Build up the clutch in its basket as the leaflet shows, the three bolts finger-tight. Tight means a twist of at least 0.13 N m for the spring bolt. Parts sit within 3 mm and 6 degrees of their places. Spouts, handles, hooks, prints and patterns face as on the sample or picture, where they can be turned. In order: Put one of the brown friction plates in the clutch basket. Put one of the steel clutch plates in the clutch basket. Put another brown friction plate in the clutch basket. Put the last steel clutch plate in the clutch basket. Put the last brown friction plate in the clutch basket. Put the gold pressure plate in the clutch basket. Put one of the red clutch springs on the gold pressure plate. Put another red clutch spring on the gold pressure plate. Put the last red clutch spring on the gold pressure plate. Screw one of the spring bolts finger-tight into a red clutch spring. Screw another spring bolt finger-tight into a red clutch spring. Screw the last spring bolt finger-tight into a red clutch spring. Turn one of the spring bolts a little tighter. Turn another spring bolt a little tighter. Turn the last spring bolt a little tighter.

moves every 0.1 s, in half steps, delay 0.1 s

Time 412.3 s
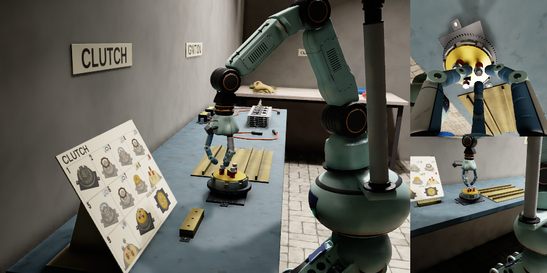C514 R519591551500600500451500587026t500478647i519510646m482511647e583478576

R503494497500462500500
R503496495500462498500
R505496495500462498500
R505498497498462500500
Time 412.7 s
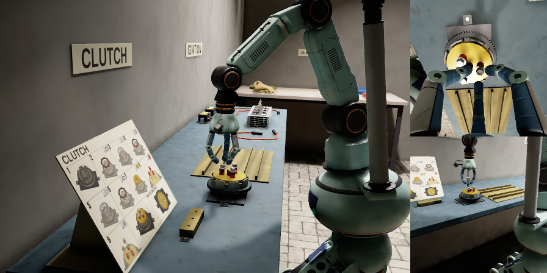C514 R519590550500600500428500569027t500478647i518511646m482511647e584477576

R505498497498462500500
R505498495500464500500
R506500493500462500500
R506500493500462500500
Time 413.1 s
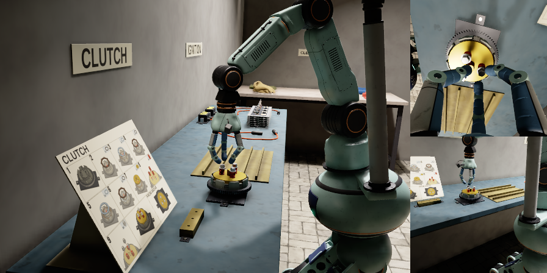C514 R520589549500600500411500546027t500478647i518511646m482511647e585477576

R505500495500462500500
R505500495500462500500
R505500495500462500500
R505500495500464500500
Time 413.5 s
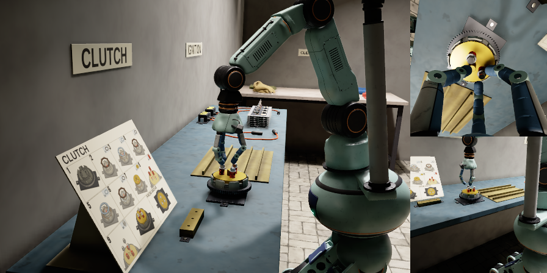C514 R522589548500600500402500518027t500478647i518511646m482511647e585477575

R507500496500462500500
R508500494500462500500
R506500493500462500500
R505500495500462500500
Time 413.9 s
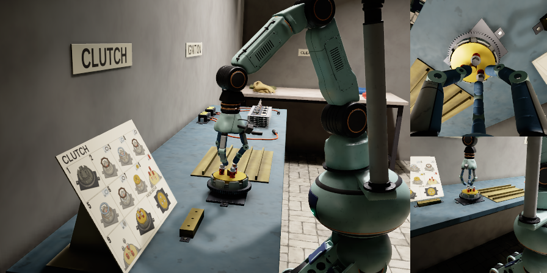C514 R523589547500600500401500490027t500478647i518511646m482511647e586476575

R505500495500462498500
R505500495500462498500
R505500495500464500500
R505500495500464500500
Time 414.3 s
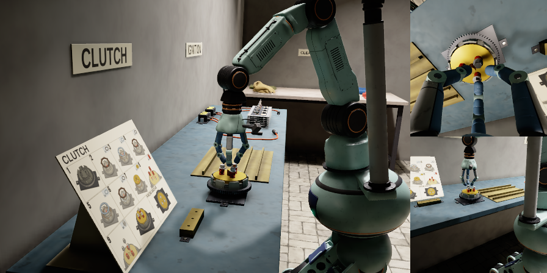C514 R524589545500600501408501461027t500478647i518511646m482511647e586476575

R506500493498462500500
R506500493498462500500
R505502495500464500500
R505502497500468500500
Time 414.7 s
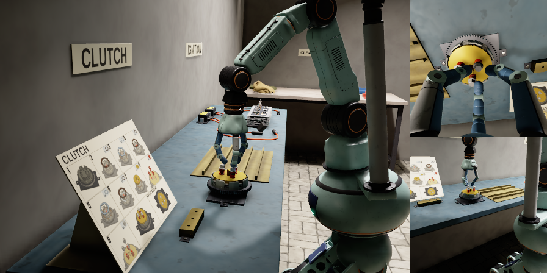C514 R526589544500600500422500437027t500478647i518511646m482511647e587476575

R502502499500474500500
R500502498500482500500
hold
R500502500500498500500
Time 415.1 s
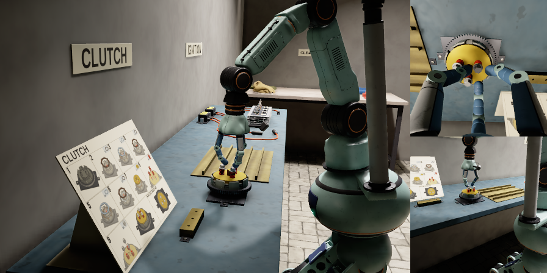C514 R526590544500600500437500422027t500478647i518511646m482511647e587476575

hold
hold
R502502500500512500500
R502506500500526500500
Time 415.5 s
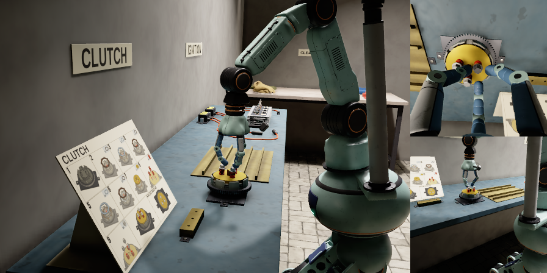C514 R526590544500600500437500423027t500478647i518511646m482511647e587476575

R500506502500530500500
R500506502500530500500
R502506500500530500500
R502508500500526500500
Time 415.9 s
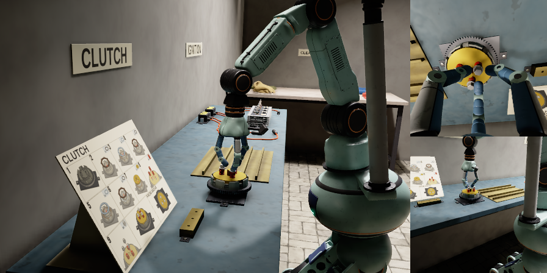C514 R526592544500600500421500439027t500478647i518511646m482511647e587476575

R500514500500516500500
R500516500
R500510500
hold
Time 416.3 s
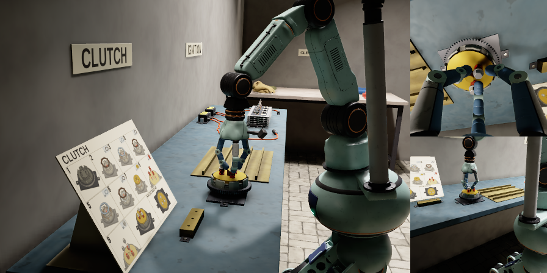C514 R527594544500600500415500447027t500478647i518511646m482511647e585477574

hold
R500500500t500505500i496498500m504497500
hold
Rt500505500i496498500m505497500
Rt500505500i496497500m505498500
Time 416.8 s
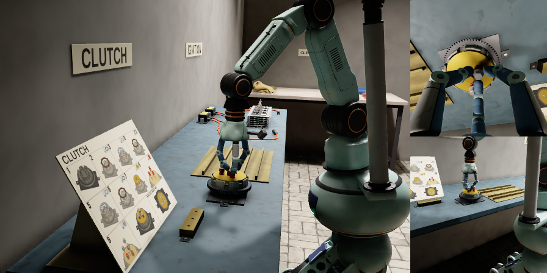C514 R527594544500600500415500447018t500483647i515509647m485508647e585477574

Rt500505500i496497500m505498500
Rt500505500i496497500m505497500
Rt500501500i495498500m501499500
Rt500501499i499500499m502499499
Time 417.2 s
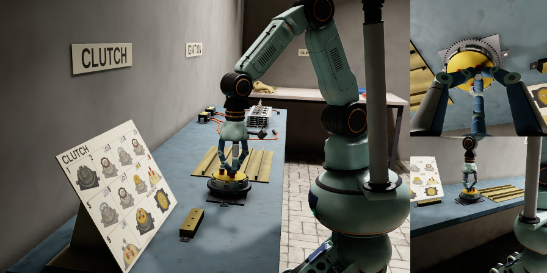C514 R527594544500600500415500447011t500487647i512507647m488507648e585477574

R500502500t500513493i484491490m517490489
Rt500525485i472484478m530483477
Ri472484478m529483477
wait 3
R500500500500504500500
R500500500500526500500
